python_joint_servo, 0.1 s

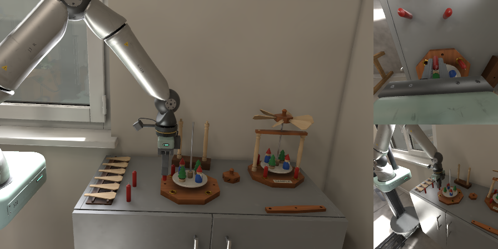R joints -23 35 -3 107 3 38 17, 507 176 79, 0 0 -100, -3 100 0, 13. Torso joints 524. Camera 522 -693 492, 5 96 -29, 100 -4 5
arm.servo_j([-0.397, 0.611, -0.049, 1.871, 0.051, 0.662, 0.290])
arm.gripper.move(0.013)
torso.move(0.524)

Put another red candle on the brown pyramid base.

arm.servo_j([-0.287, 0.638, 0.001, 1.824, -0.006, 0.675, 0.056])
arm.gripper.move(0.000)
